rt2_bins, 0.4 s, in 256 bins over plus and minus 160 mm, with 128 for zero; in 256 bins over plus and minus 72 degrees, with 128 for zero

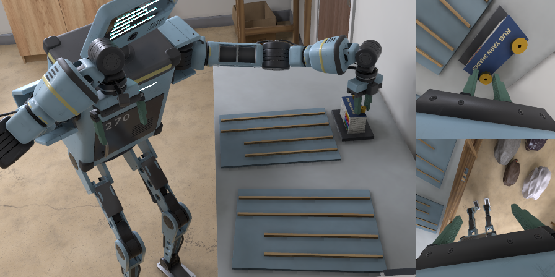R 398 -167 363, 0 0 -100, 0 -100 0, 110. L 550 641 102, 0 0 -100, 19 98 0, 32. Base. Camera 1382 -614 1088, -65 47 -59, 63 77 -9

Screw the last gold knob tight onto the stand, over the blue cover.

0 128 128 128 128 128 128 0 128 128 128 128 128 128 203 128 128 128
